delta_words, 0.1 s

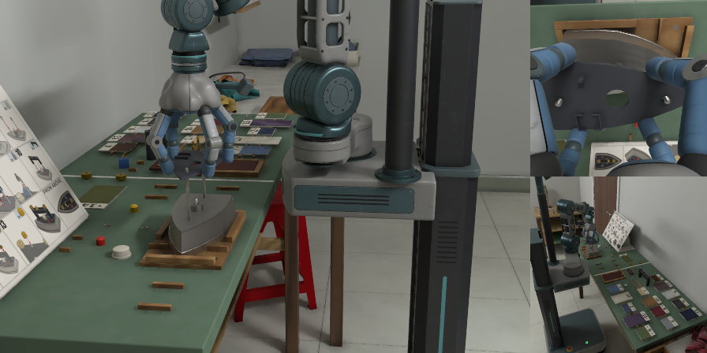R -134 345 1174, -2 100 0, -82 -1 -57, 98, tips 0 -70 157, 51 0 157, 0 47 157, -71 0 158. Base. Camera 493, -1 31 95, 100 2 0

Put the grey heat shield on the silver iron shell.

R down 3 close 15t501512500i478503495m503479494r518504500 B500500500
